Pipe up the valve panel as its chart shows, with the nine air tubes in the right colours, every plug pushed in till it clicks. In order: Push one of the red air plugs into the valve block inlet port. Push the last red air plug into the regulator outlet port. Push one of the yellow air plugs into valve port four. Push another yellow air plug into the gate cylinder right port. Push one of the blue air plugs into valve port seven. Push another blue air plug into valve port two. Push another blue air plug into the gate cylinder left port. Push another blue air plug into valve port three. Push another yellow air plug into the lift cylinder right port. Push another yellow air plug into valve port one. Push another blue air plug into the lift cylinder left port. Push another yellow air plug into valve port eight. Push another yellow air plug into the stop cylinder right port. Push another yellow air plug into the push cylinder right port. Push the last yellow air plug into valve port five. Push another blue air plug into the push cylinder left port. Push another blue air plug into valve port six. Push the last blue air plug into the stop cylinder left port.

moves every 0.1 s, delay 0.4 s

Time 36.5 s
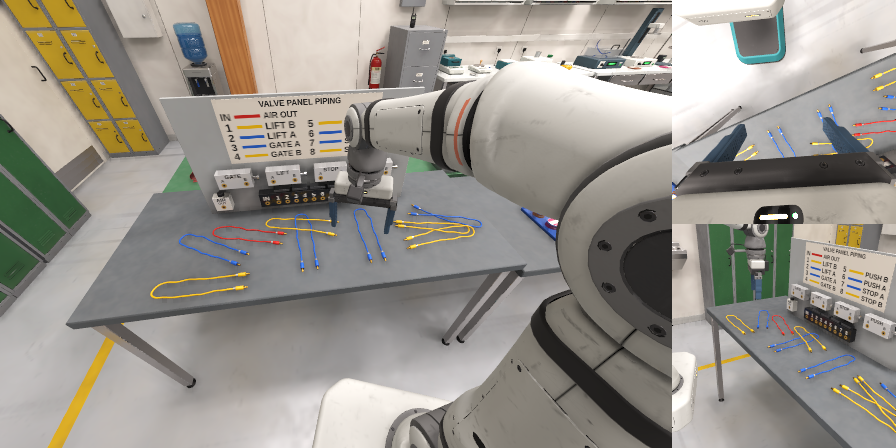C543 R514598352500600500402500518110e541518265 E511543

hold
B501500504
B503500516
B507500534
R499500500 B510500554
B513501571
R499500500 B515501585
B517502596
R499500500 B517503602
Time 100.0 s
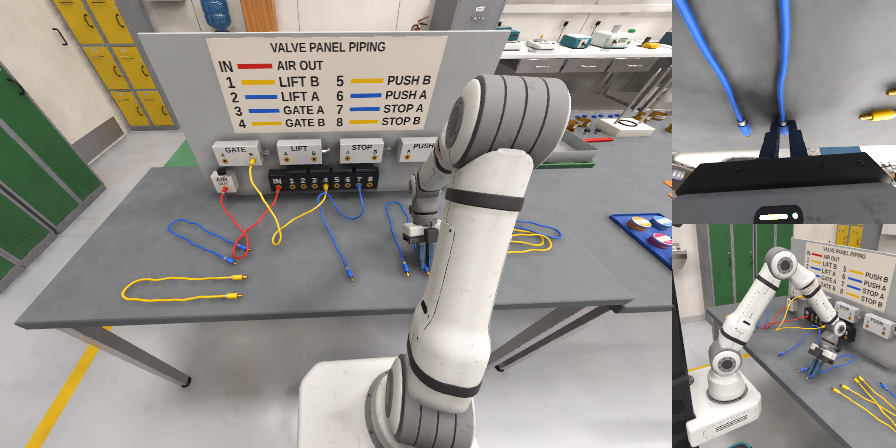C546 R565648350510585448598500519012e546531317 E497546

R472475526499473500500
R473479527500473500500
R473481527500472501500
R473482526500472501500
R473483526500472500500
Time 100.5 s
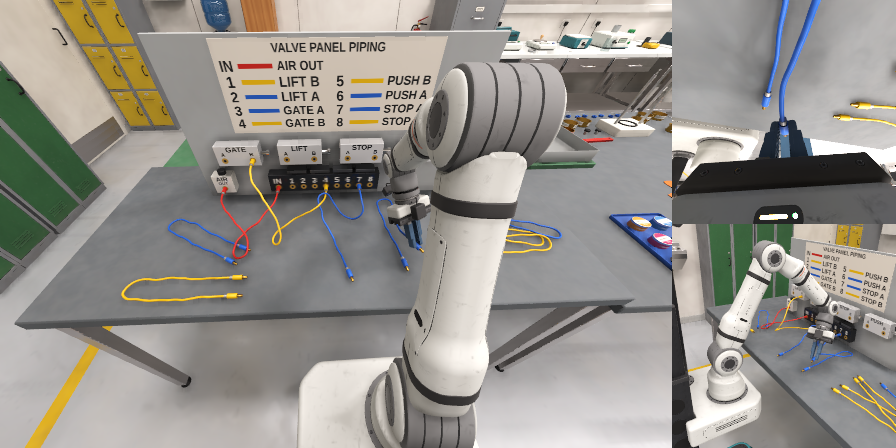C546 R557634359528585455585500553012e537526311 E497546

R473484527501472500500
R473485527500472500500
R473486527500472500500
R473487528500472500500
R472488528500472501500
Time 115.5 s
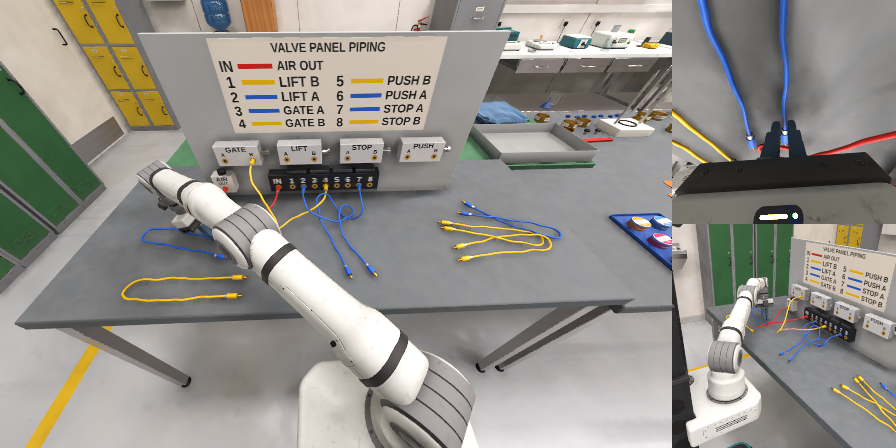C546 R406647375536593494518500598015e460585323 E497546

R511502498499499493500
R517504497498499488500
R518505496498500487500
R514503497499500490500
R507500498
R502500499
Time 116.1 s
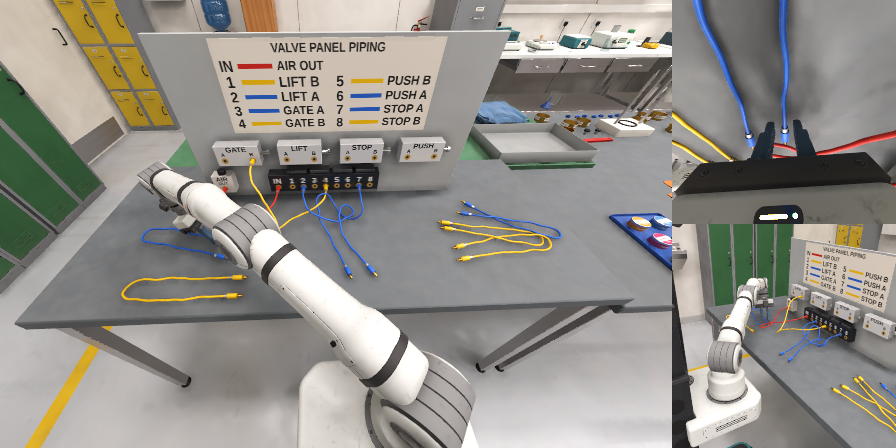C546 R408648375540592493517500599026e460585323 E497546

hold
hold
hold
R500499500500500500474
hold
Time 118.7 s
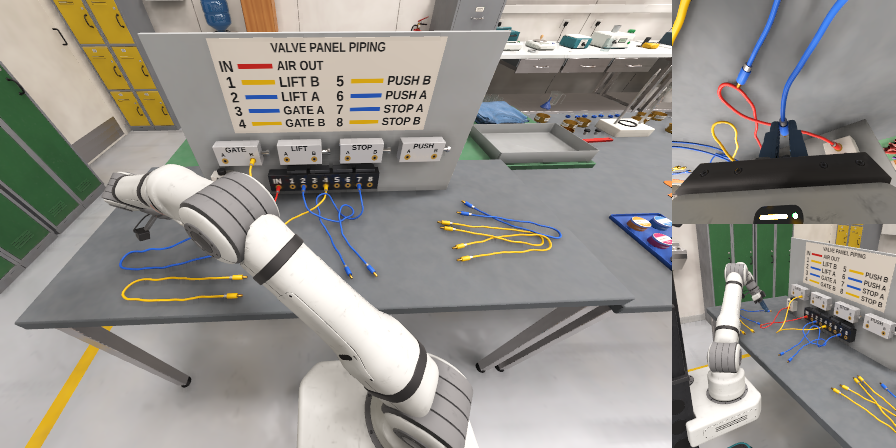C546 R406632378530585544417500556012e466557307 E497546

R503475520500478501500
R504470527500485501500
R506466535500493500500
R506470540
R504479541
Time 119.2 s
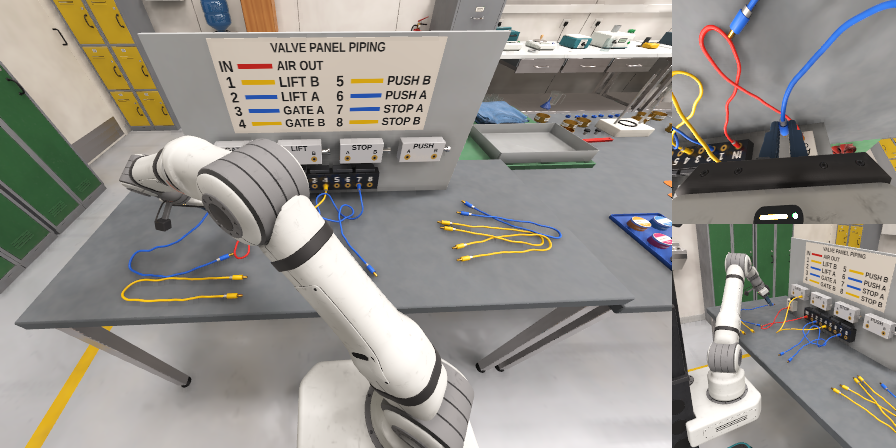C546 R406621385503585553400501504012e478544304 E497546

R502489537
R501498529
R500502519
hold
hold
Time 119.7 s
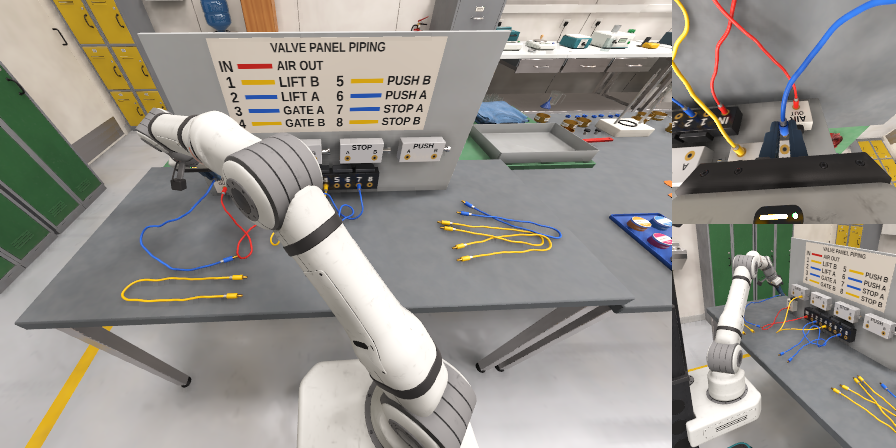C546 R409607404498585553400501495012e481546312 E497546

hold
R500500500
hold
hold
hold
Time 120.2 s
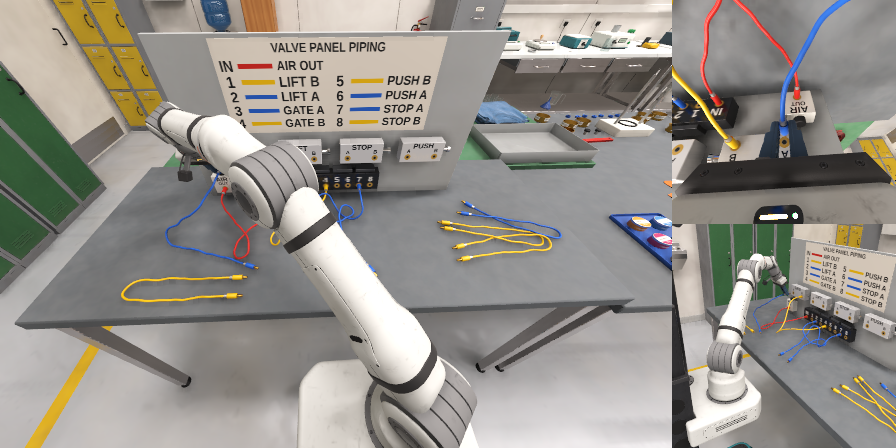C546 R409607411498585553400501495012e479551317 E497546

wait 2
R501498505
R503498510499500500500
R502499511
R501499509
R499499508
R500500509
R500500509
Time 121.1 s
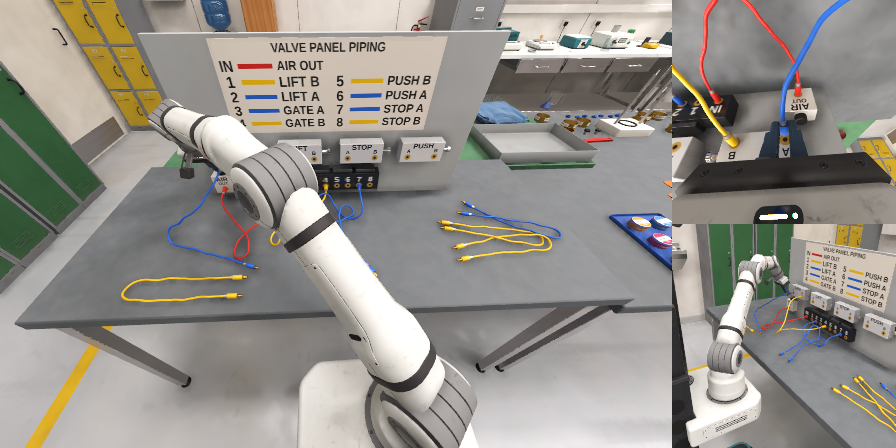C546 R409607414498585552400501495012e479553319 E497546

R500500509
R499500511
R499500510
R500500510
R500500508502500501500
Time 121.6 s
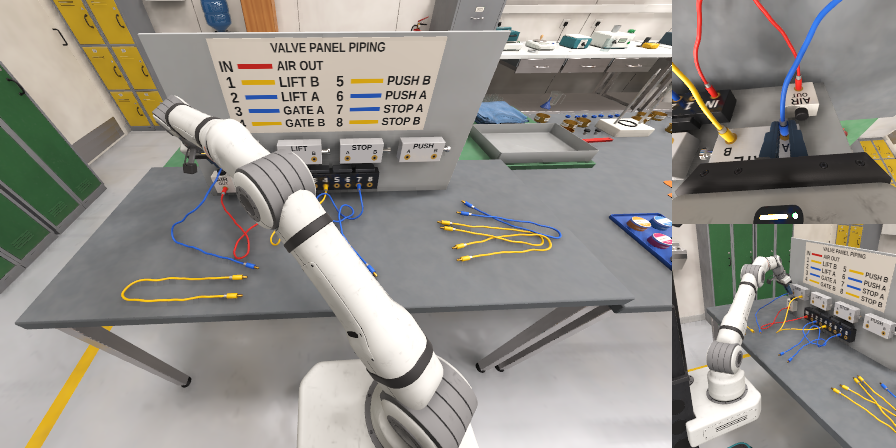C545 R409607418498585552400501495012e478557323 E497546

R500500504
R500500501
hold
R500500500
hold
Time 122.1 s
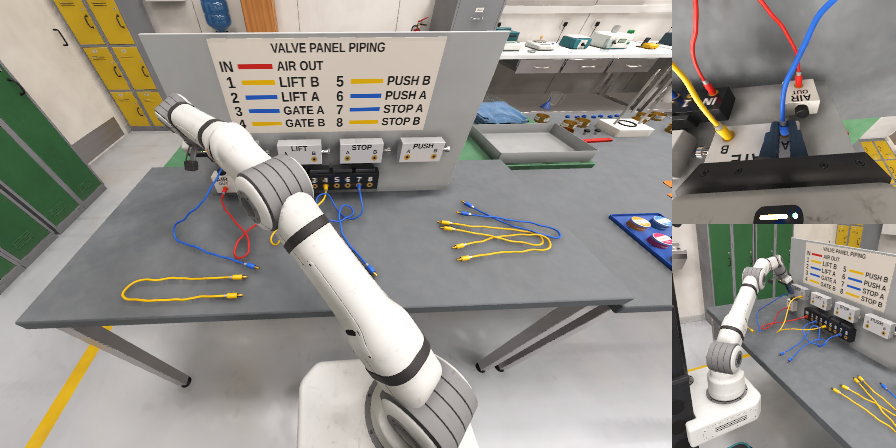C545 R409607420498586552400501495012e477560325 E497546

hold
R500500501500500500516
hold
hold
hold
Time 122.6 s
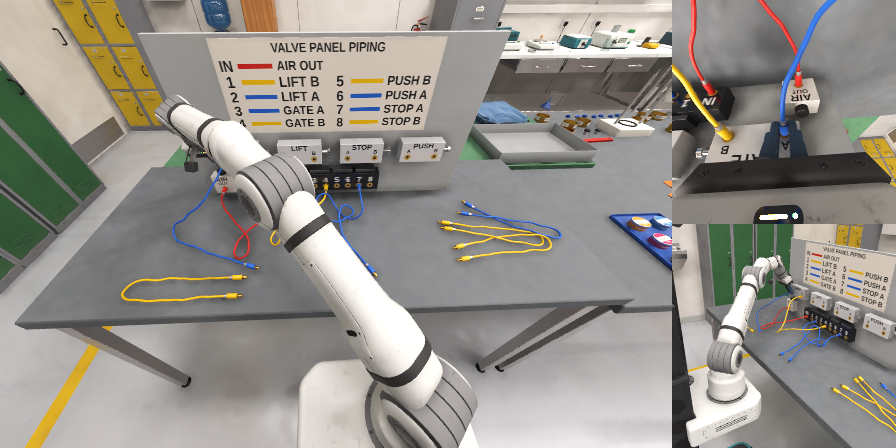C546 R409607419498585553400500495012e477559324 E497546

R500497498500501500500
R501488490500506500500
R502479479500512500500
R503481464500517500500
R503490453500522500500
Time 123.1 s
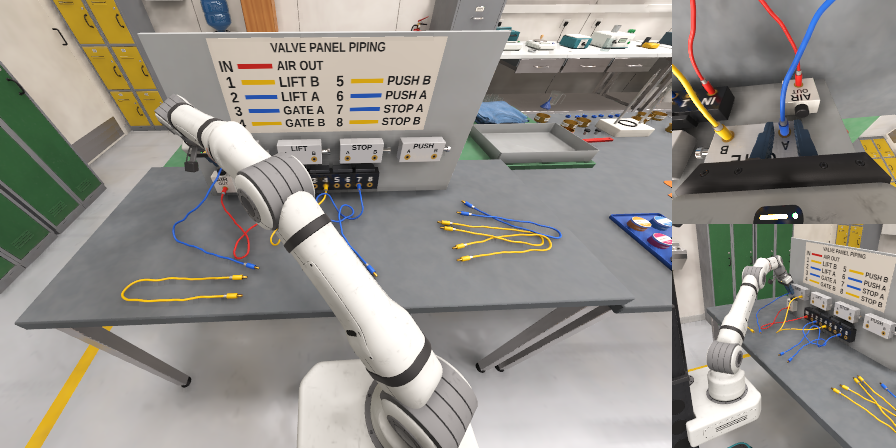C546 R409607420498585553400500495028e477559324 E497546

R503499446500525499500
R503505444500527499500
R504509445500529500500
R504511447500529500500
R503514448500529500500
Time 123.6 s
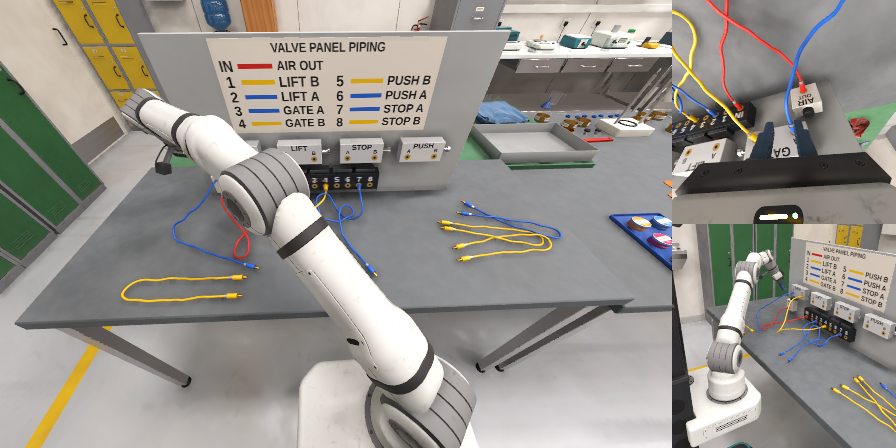C546 R410600403512585551403500524028e476553316 E497546

R503517450499529499500
R503521452499529499500
R503526454499529500500
R502531456500529500500
R502534459500529500500
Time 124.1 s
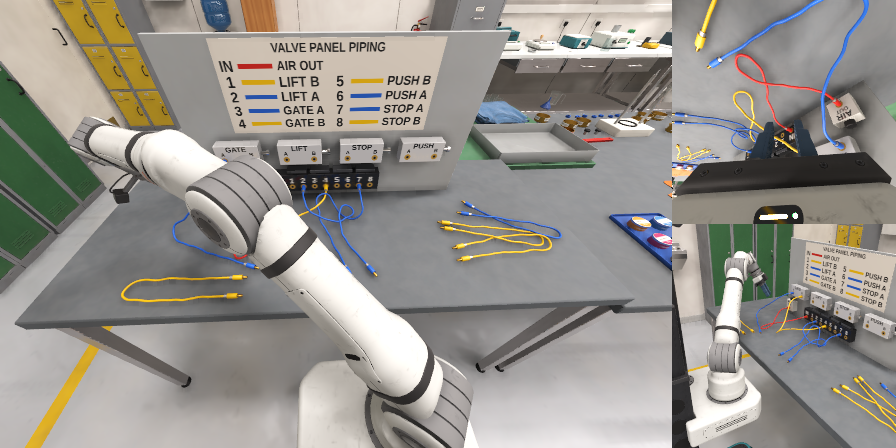C546 R412605375536585539427499569028e472550305 E497546

R504539464499529500500
R509542469499528500500
R518541480499527500500
R528536492500526500500
R535525506500523500500
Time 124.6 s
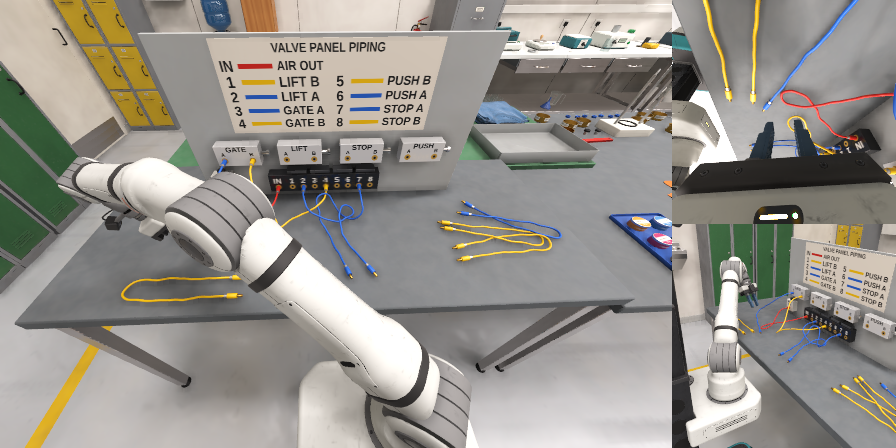C546 R414621352551585516472499596028e467554302 E497546

R536515515500520500500
R531507516500516501500
R523504513500511501500
R512501508500505500500
R504500503
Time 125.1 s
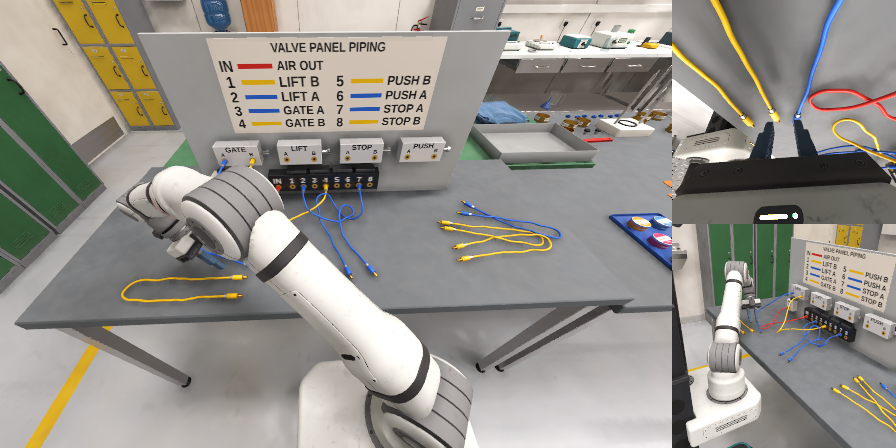C546 R427639347553585491518500598028e469554306 E497546

hold
R500499499500500500500
R500500500
hold
hold
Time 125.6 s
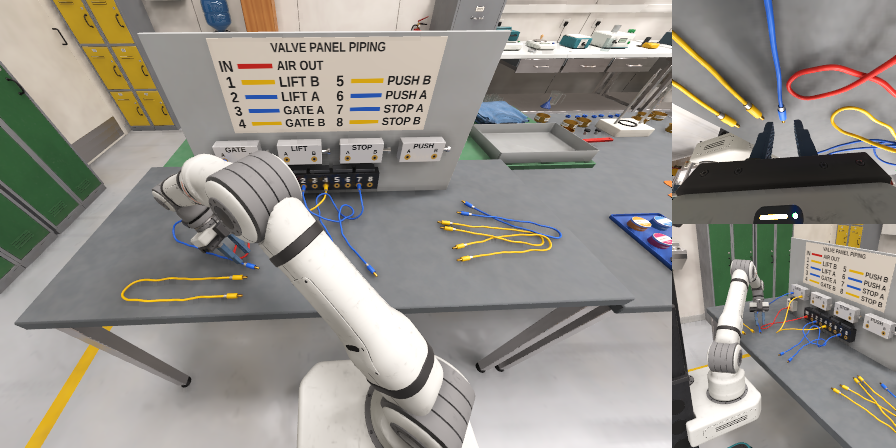C546 R435640352550585484531500595028e474552311 E497546

hold
R504505498
R508511496
R508515496500499500500
R504517498
R502515499
R501510500
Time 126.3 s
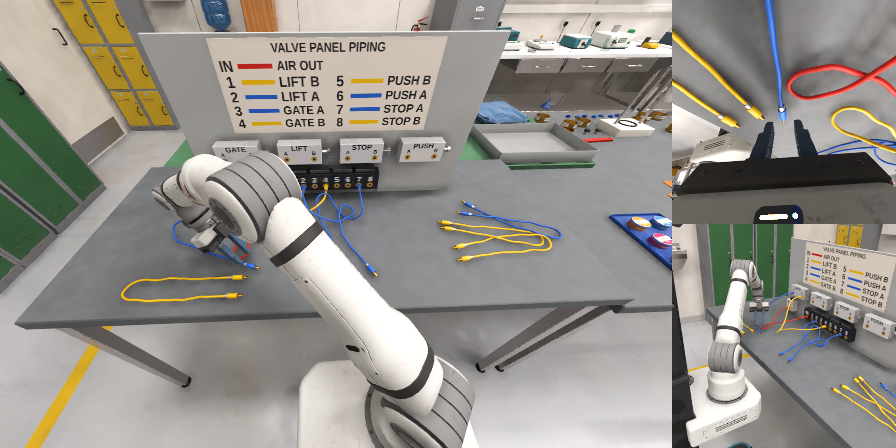C546 R435641352550585484531500595028e474552311 E497546

R500504500
hold
hold
hold
hold
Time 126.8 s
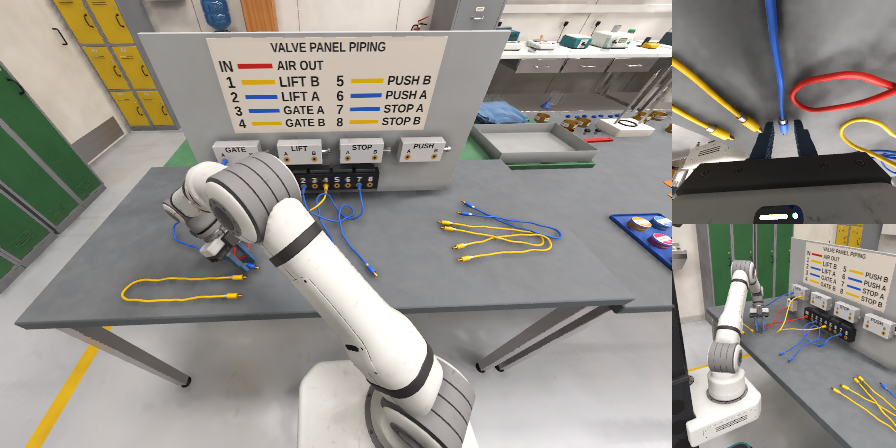C546 R438649350551585484530500595028e474553312 E497546

R500500500500500500472
hold
hold
hold
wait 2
R501492500500498500500
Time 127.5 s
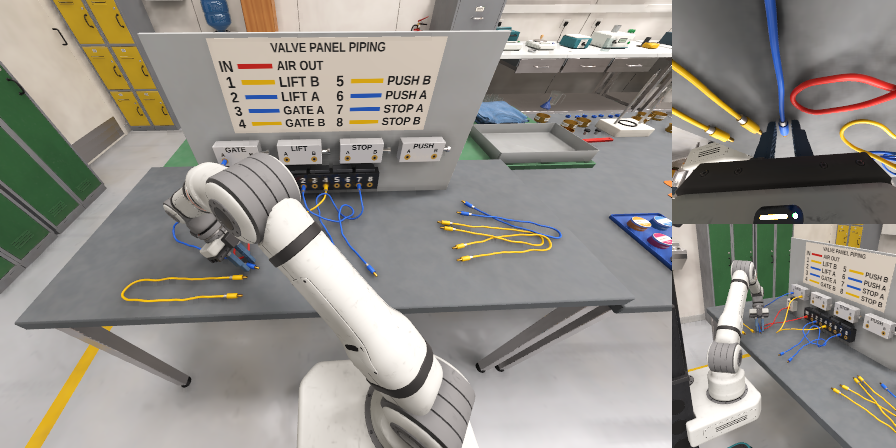C546 R438649351551585484530500595017e474553312 E497546

R501480501500494500500
R502465501500488500500
R504454501500483500500
R506448503500479500500
R509446506500477500500
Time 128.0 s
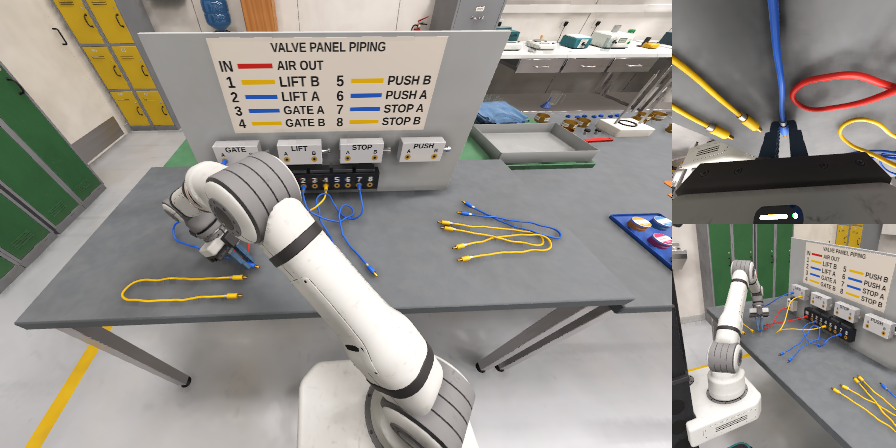C546 R438647351551585485528500596013e474552312 E497546

R512449512500476499500
R518453520500475499500
R523462530500474500500
R527472538500474500500
R528482543500473500500
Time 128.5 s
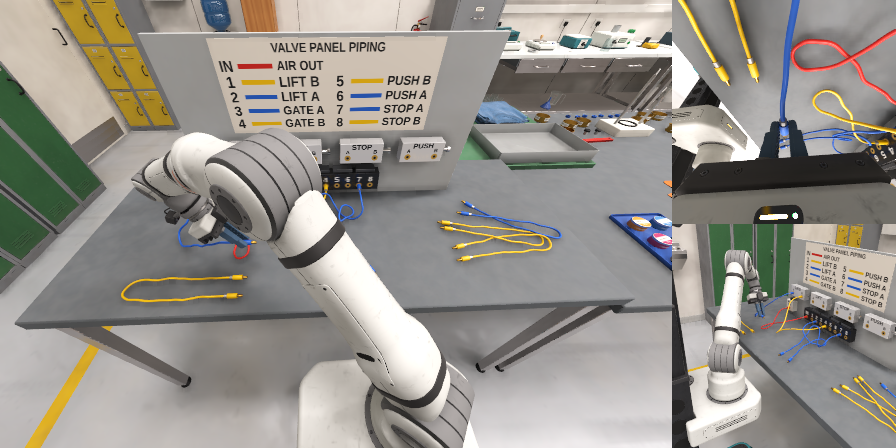C546 R441622353552585504493500600013e482541303 E497546

R528489546501472500500
R528495547501472500500
R528499548501472500500
R527503548500472500500
R527506548500473500500
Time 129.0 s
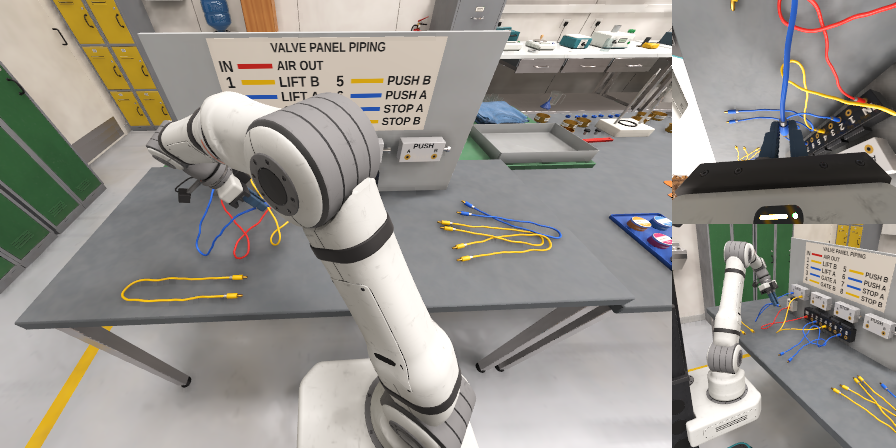C546 R454606371545585527448500585013e496531299 E497546

R526511546501473500500
R526518543501474500500
R525527536500475501500
R522537528500476501500
R518542520500479500500
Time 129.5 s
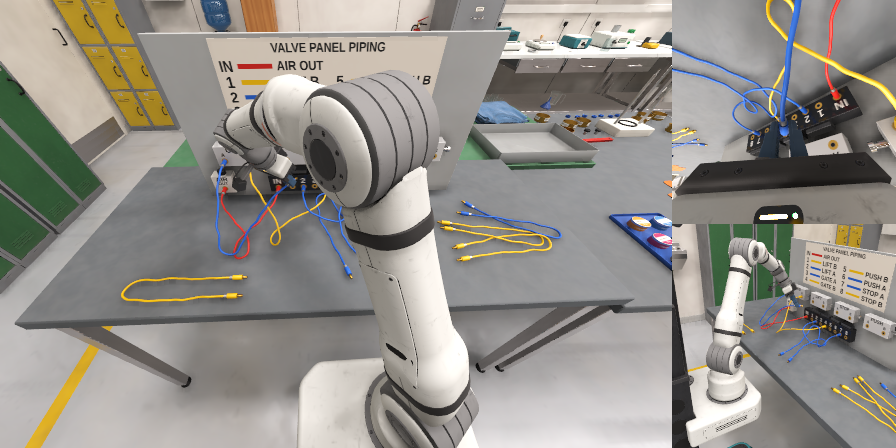C546 R468607397526585546413500549013e507527301 E497546

R512543512500482500500
R506538507500486501500
R502529504500490501500
R500518503500494500500
hold
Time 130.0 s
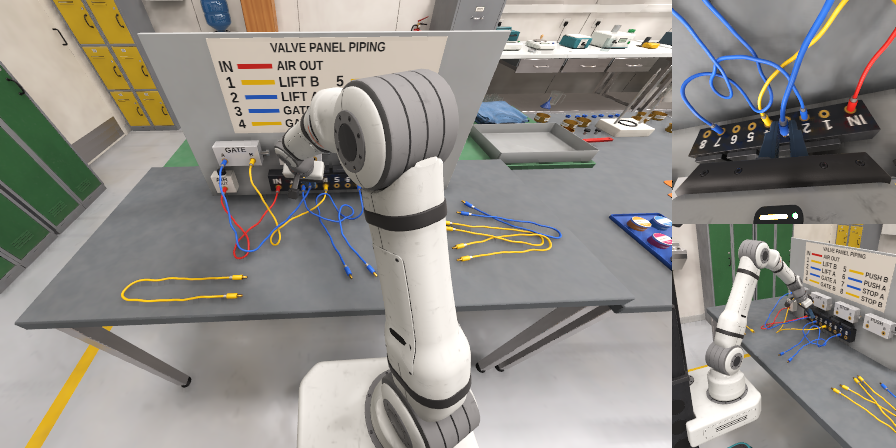C546 R479624412505585553400501508013e514528308 E497546

hold
R500500499
hold
hold
hold
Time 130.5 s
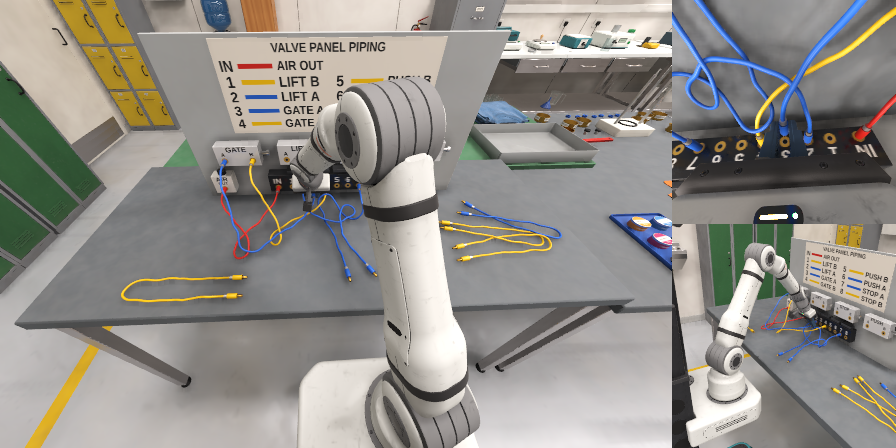C546 R480634414498585553400500495013e514531314 E497546

R500500507500499500500
R501500513
R501501514500499500500
R500499510
R500499508
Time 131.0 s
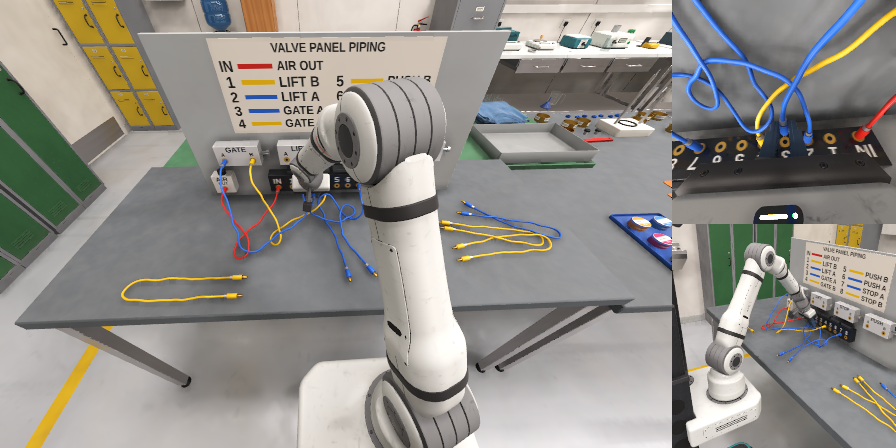C546 R480634414498585553400500495013e514531314 E497546

R500500508
R500500509
R499500511
R499500511
R499500510
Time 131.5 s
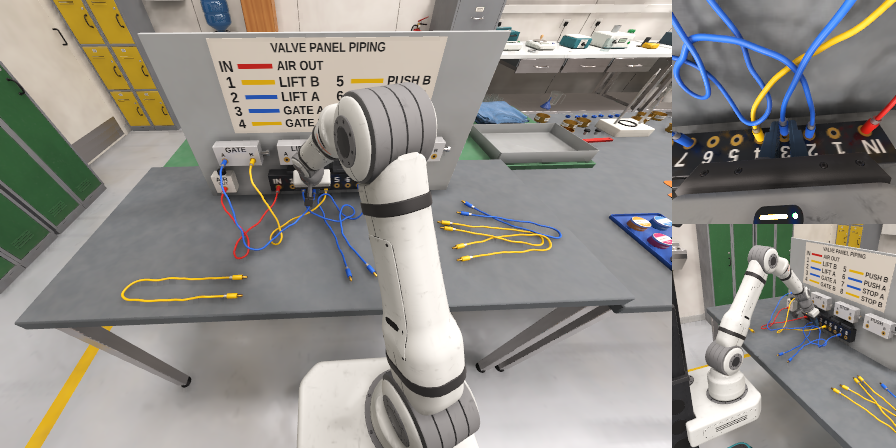C546 R480635421497585553400500494013e514533318 E497546

R499500510
R499501508
R499501504
R499501501
hold
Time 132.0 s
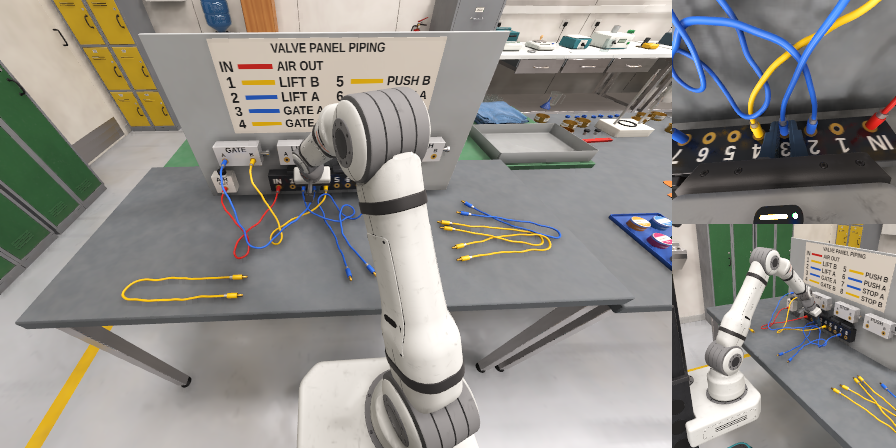C545 R480634424497585552400500494013e513535321 E497546

hold
R499500501501500501516
hold
hold
hold
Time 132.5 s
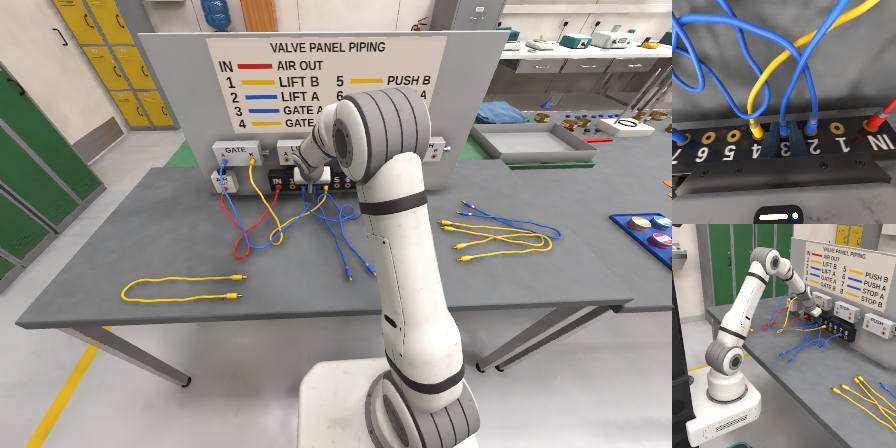C545 R480634424497585553400500494013e513535320 E497546

R500498498
R500488491
R499478481
R495475469500504500500
R490479459500509500500
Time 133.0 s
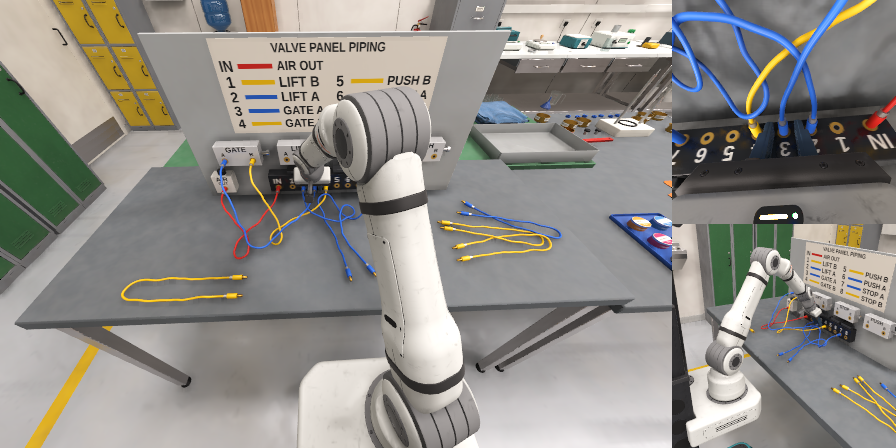C546 R480634424496584553400499494029e513535320 E497546

R486485453499514499500
R484490451499518500500
R482493451500521500500
R481495451500522500500
R480495450499523500500
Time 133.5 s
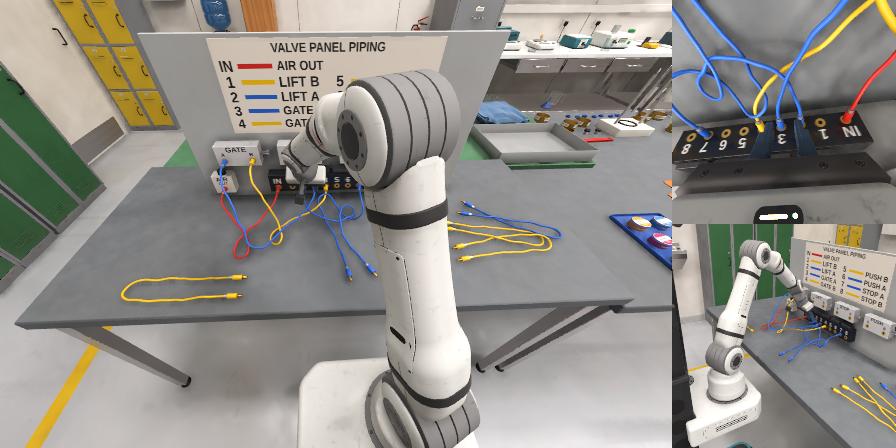C546 R477624409501584554400499503029e515528309 E497546

R480496451499523500500
R478498451499524500500
R477499451499525500500
R476499451500525500500
R475499451500525500500
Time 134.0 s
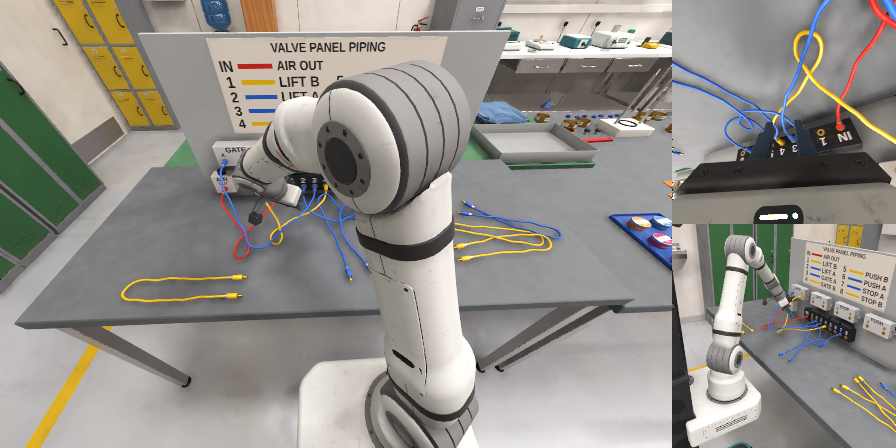C546 R468621383521585549409499540029e511524296 E497546

R473501452499525500500
R471503453499525500500
R469507455499525500500
R467512457499524500500
R466521462499522500500
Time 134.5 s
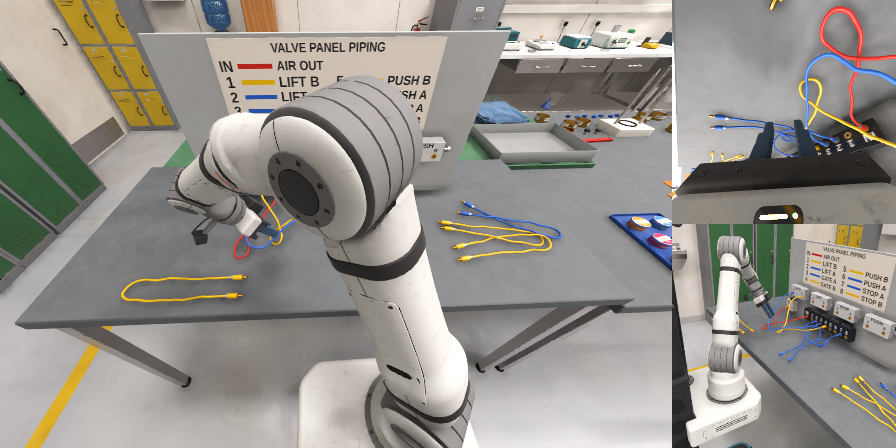C546 R455620357540584536435498576029e502526291 E497546

R467528468499521501500
R471532475499519501500
R475533481499516500500
R481529487499512500500
R486522492500508501500
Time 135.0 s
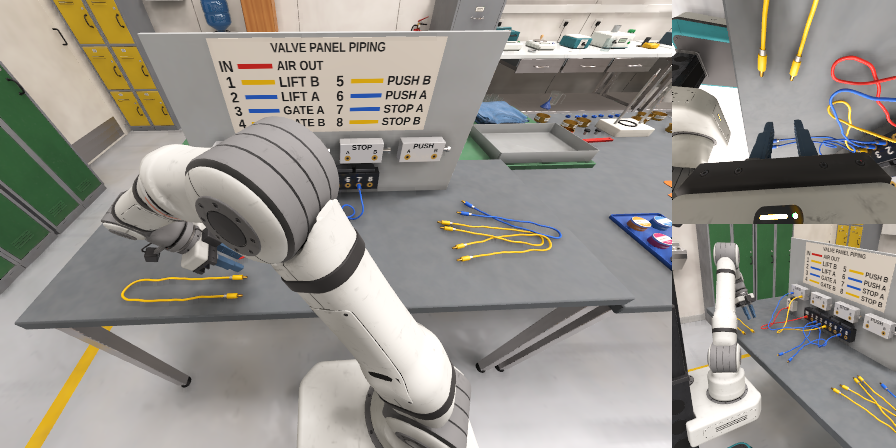C546 R439626335551585516472499596029e486533290 E497546

R493512496500504501500
hold
hold
hold
hold
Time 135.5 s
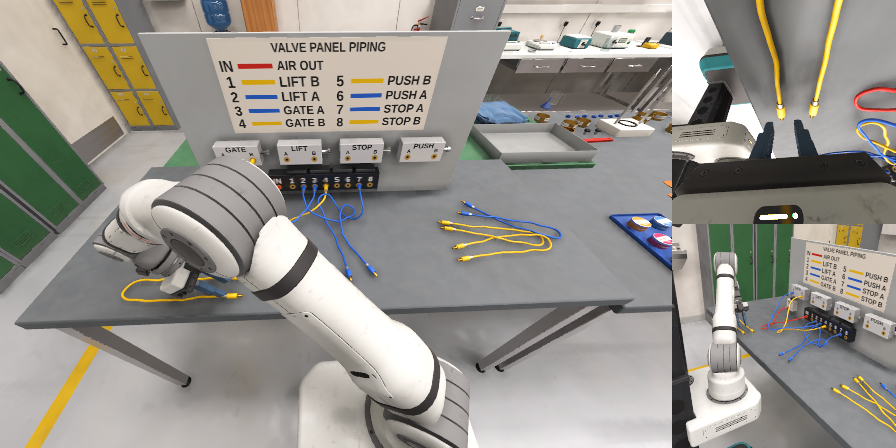C546 R429640327553585504495499600029e473543293 E497546

R504505500
R508510499
R507514499499501500500
R504516499
R502514500500500500500
R501509500
